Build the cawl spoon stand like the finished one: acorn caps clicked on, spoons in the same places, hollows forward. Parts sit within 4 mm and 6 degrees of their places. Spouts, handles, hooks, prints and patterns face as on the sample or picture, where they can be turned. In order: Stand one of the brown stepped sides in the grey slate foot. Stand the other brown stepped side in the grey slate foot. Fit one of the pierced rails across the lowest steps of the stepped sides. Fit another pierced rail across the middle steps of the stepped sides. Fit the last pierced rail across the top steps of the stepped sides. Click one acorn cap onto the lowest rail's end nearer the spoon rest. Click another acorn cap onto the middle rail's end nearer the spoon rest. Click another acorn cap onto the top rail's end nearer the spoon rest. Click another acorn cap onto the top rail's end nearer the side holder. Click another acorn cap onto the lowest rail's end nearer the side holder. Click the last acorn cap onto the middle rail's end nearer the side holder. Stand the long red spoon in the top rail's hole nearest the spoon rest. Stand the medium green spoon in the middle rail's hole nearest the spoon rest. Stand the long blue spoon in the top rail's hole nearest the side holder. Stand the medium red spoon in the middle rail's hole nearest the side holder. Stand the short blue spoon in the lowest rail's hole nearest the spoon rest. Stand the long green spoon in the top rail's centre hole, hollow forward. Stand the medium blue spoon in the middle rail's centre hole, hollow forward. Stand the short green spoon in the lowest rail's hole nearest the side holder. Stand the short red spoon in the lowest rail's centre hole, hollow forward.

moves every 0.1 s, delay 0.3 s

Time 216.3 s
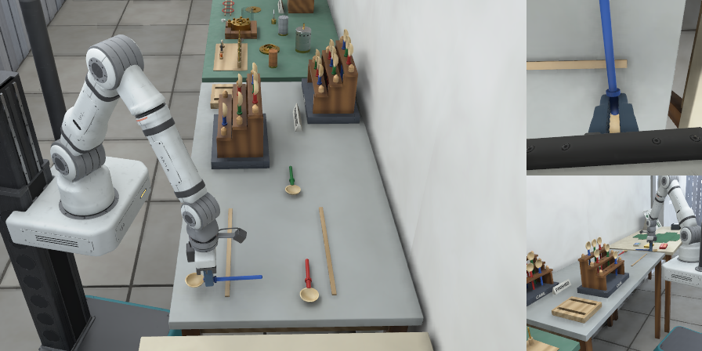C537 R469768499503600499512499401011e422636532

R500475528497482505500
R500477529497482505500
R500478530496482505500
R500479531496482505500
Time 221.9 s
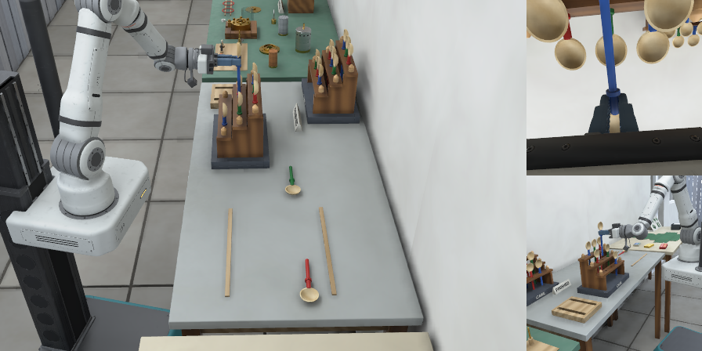C537 R483701669600505504496500600011e397630608

R500512499
R500522500
R500532500
R500539500
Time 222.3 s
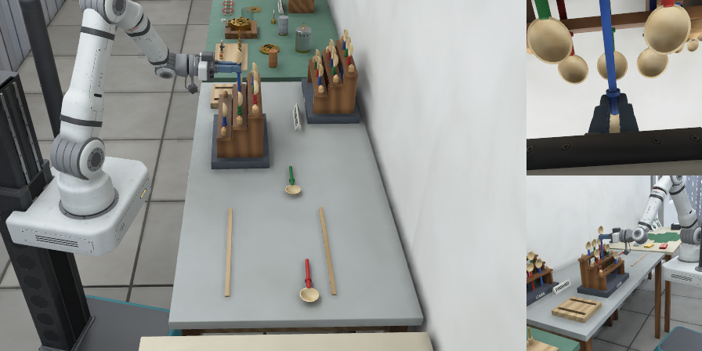C537 R484707669600505504496499600011e399633612

R500542500
R500540500
R500536500
R500525500
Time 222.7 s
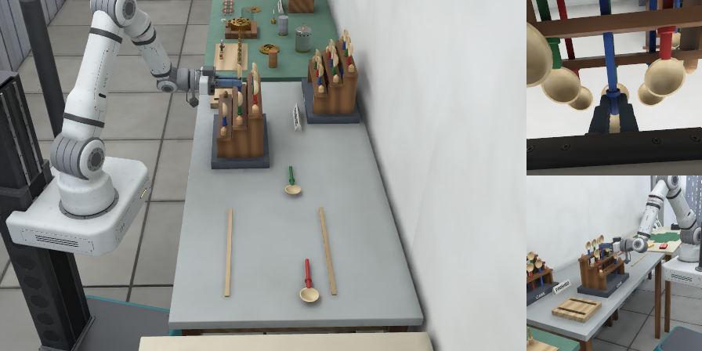C537 R484723669600505504496499600011e404641623

R500514500
R500506500
hold
hold
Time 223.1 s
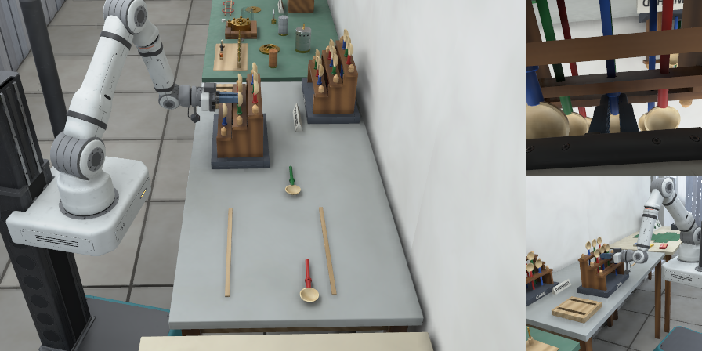C537 R484735669600505504496499600011e408648630

R500501500500500501512
hold
hold
hold
hold
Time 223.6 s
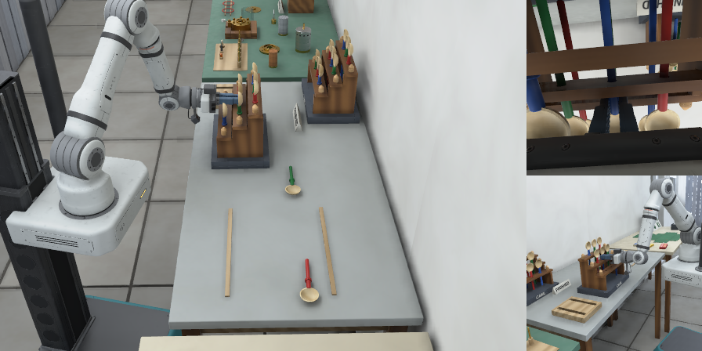C537 R484735669600505504496499600011e408648630

hold
R493499499
R480498499
R473488498
R476473495
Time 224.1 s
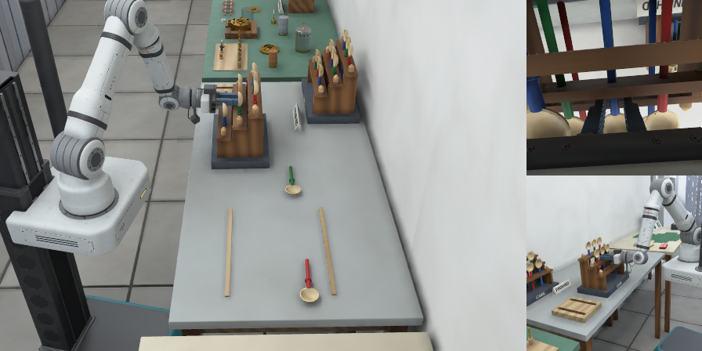C537 R484735669600505504496499600023e408648630

R488460492500504502507
R500456491500509507500
R510455491501512512500
R515456490501513514500
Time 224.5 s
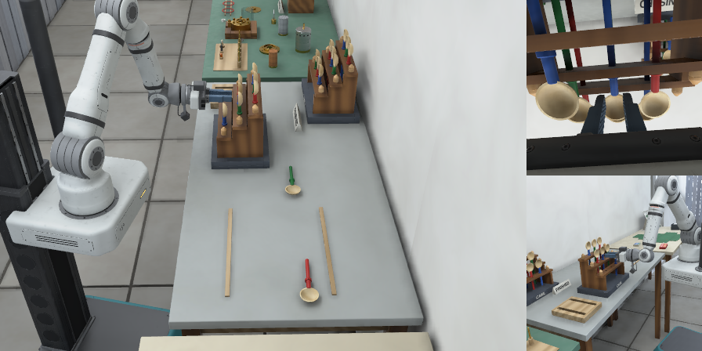C537 R474730668600505504496499600023e401643627

R519458489502514514500
R524462491502514514500
R529466492503514513500
R533469492504514513500
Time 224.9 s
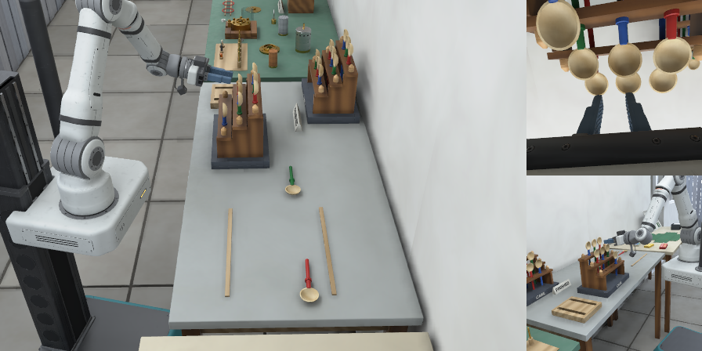C537 R477711664597520489512499599030e396631611

R537473492505514513500
R540479493505514513500
R542485491505514512500
R543490488506514512500
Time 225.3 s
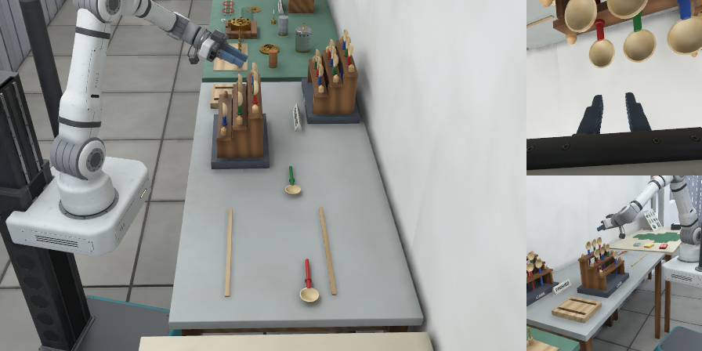C537 R491694660585543469535499594030e401630605

R541495480507514511500
R537502472508513511500
R531510466508513511500
R524517462509514510500
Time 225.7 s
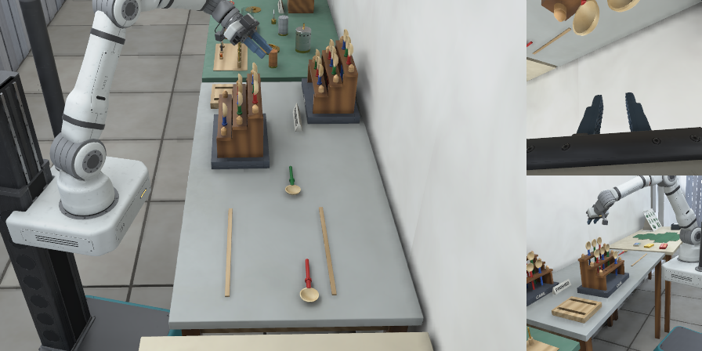C537 R506688656570558458552499586030e410634608

R516522460509514509500
R510524459510514509500
R506528459511514509500
R504531461511514509500
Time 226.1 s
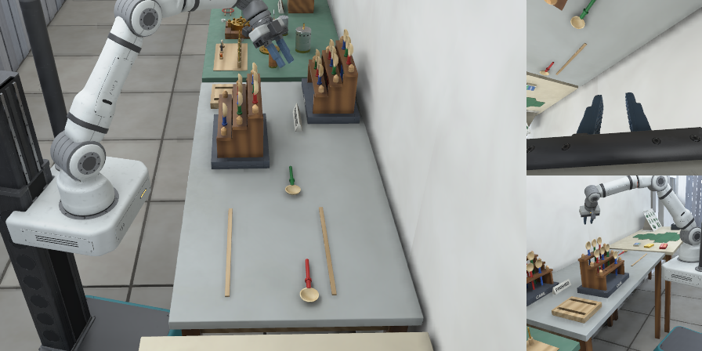C537 R520692642550574455568499573030e422639606

R503533463511514508500
R503535467512514507500
R502539471512513507500
R502542475512513506500
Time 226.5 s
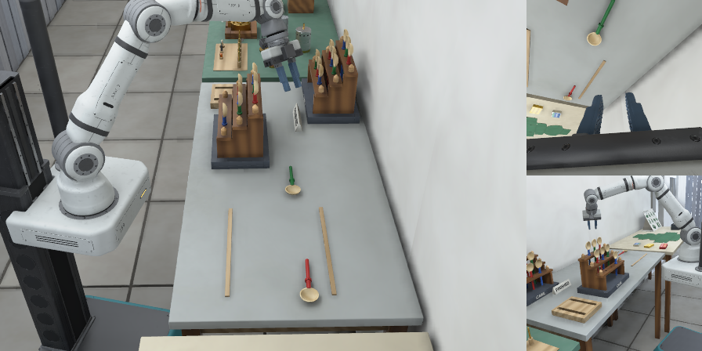C537 R524704625530586459582499557030e429639599

R501545481513514505500
R500547486513514505500
R500548491513514504500
R500549495513514503500
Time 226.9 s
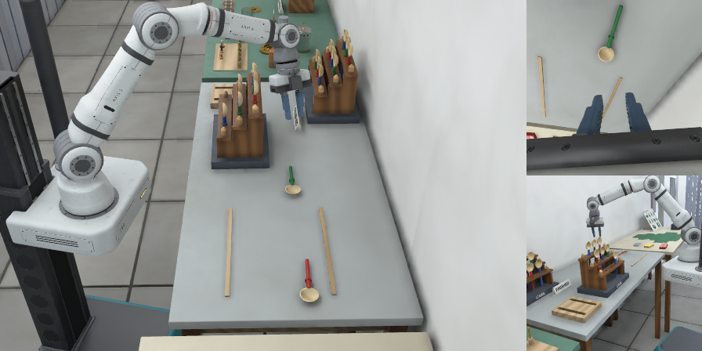C537 R525721612514595471592499540030e435641592

R499550499514514503500
R498550502514513502500
R499544503511511501500
R499535503507507500500
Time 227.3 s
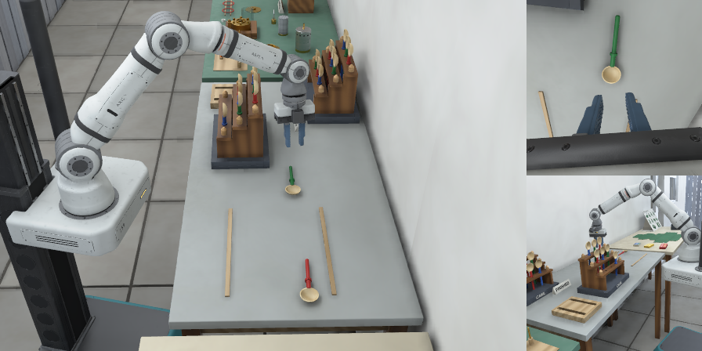C537 R525742607503599488598499519030e442646588

R500522501504504500500
R500509500
hold
R499499501
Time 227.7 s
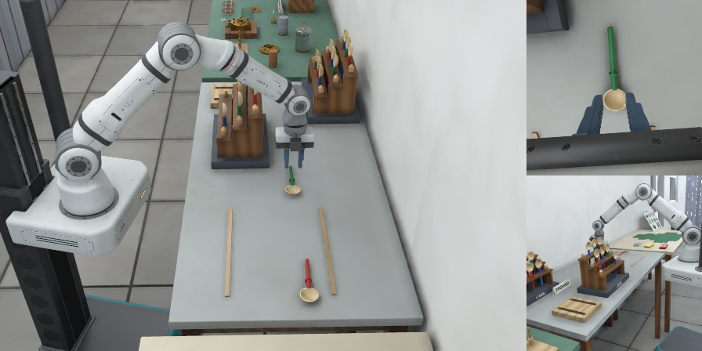C537 R525762608501600504600499503030e450652585

hold
hold
R500510501
R500521501
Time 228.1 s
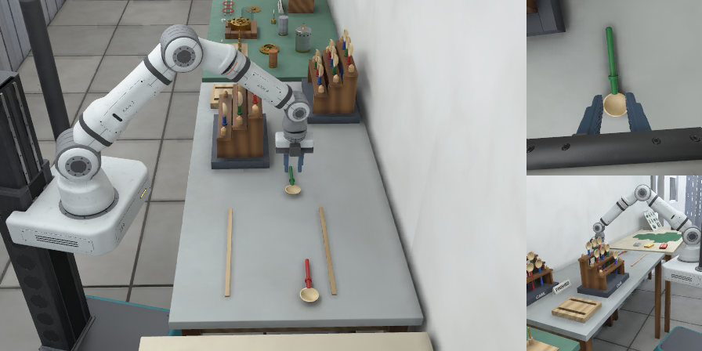C537 R525763608500600505600499502030e450652585

R500527501
R500527501
R499523501
R500518501
